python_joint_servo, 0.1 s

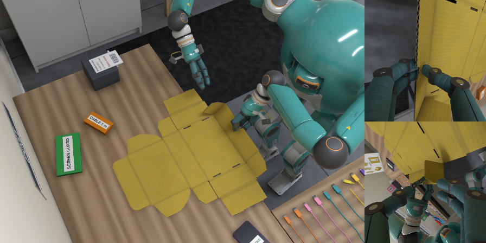R joints 94 97 -69 114 -38 51 -27, 466 -182 142, 6 76 -65, -64 -47 -61, 39, tips 0 -29 145, 12 27 147, -12 28 147. L joints 112 41 -80 126 -120 90 104, 444 -8 46, 46 -7 -88, 88 -10 47, 0, tips 0 1 142, 12 -13 145, -12 -13 145. Torso joints 380. Base. Camera 1042 440 1199, -33 -43 -84, -81 59 2
right.servo_j([1.648, 1.693, -1.201, 1.997, -0.670, 0.890, -0.466])
right.gripper.move(0.039)
right.move_thumb(0.000, -0.029, 0.145)
right.move_index(0.012, 0.027, 0.147)
right.move_middle(-0.012, 0.028, 0.147)
left.servo_j([1.957, 0.712, -1.395, 2.192, -2.098, 1.575, 1.810])
left.gripper.move(0.000)
left.move_thumb(0.000, 0.001, 0.142)
left.move_index(0.012, -0.013, 0.145)
left.move_middle(-0.012, -0.013, 0.145)
torso.move(0.380)
base.move(0.000, 0.000, 0.000)

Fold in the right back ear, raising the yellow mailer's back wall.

right.servo_j([1.593, 1.696, -1.181, 1.828, -0.559, 1.028, -0.725])
right.gripper.move(0.040)
right.move_index(0.012, 0.028, 0.147)
left.servo_j([2.011, 0.729, -1.370, 2.197, -2.028, 1.582, 1.805])
left.move_thumb(0.000, -0.017, 0.131)
left.move_index(0.012, 0.005, 0.137)
left.move_middle(-0.012, 0.006, 0.136)
